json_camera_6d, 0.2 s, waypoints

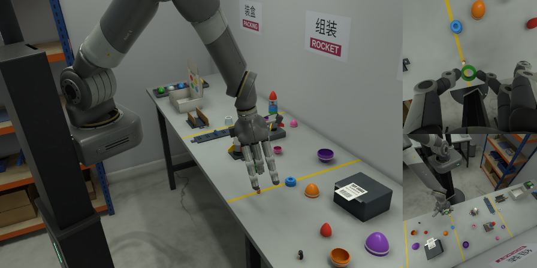R 181 97 1115, 24 87 44, 7 44 -90, 32, tips 0 -32 176, 30 108 170, 0 24 178, -30 106 170. Camera 742, -10 -88 -46
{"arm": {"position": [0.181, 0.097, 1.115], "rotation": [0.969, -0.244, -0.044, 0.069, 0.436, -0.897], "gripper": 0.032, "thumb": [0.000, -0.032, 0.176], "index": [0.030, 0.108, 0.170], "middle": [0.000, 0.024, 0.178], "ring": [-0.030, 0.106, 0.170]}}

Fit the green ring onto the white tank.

{"arm": {"position": [0.174, 0.068, 1.156], "rotation": [0.956, -0.290, 0.048, 0.172, 0.421, -0.890], "gripper": 0.018, "thumb": [0.000, -0.027, 0.175], "index": [0.030, 0.114, 0.165], "middle": [0.000, 0.019, 0.176], "ring": [-0.030, 0.106, 0.170]}}
